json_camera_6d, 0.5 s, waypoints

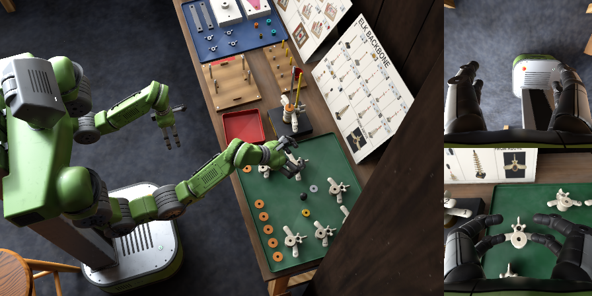R 254 30 1444, 81 5 59, 29 84 -46, 43, tips 18 -29 131, 18 30 131, -18 30 131, -18 -29 130. L -211 -72 1735, 7 47 88, 28 84 -47, 126, tips 18 74 147, 18 -74 147, -18 -74 147, -18 74 147. Base. Camera 2196, -7 -47 -88
{"right": {"position": [0.254, 0.030, 1.444], "rotation": [0.518, -0.544, -0.660, 0.288, 0.838, -0.464], "gripper": 0.043, "thumb": [0.018, -0.029, 0.131], "index": [0.018, 0.030, 0.131], "middle": [-0.018, 0.030, 0.131], "ring": [-0.018, -0.029, 0.130]}, "left": {"position": [-0.211, -0.072, 1.735], "rotation": [0.958, -0.277, 0.072, 0.278, 0.839, -0.468], "gripper": 0.126, "thumb": [0.018, 0.074, 0.147], "index": [0.018, -0.074, 0.147], "middle": [-0.018, -0.074, 0.147], "ring": [-0.018, 0.074, 0.147]}, "base": [0.000, 0.000, 0.000]}

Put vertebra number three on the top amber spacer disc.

{"right": {"position": [0.258, 0.031, 1.447], "rotation": [0.517, -0.546, -0.659, 0.291, 0.836, -0.465], "gripper": 0.043, "thumb": [0.018, -0.030, 0.131], "index": [0.018, 0.030, 0.131], "middle": [-0.018, 0.030, 0.131], "ring": [-0.018, -0.030, 0.130]}, "left": {"position": [-0.211, -0.072, 1.736], "rotation": [0.958, -0.278, 0.071, 0.278, 0.839, -0.468], "gripper": 0.126, "thumb": [0.018, 0.074, 0.147], "index": [0.018, -0.074, 0.147], "middle": [-0.018, -0.074, 0.147], "ring": [-0.018, 0.074, 0.147]}, "base": [0.000, 0.000, 0.000]}
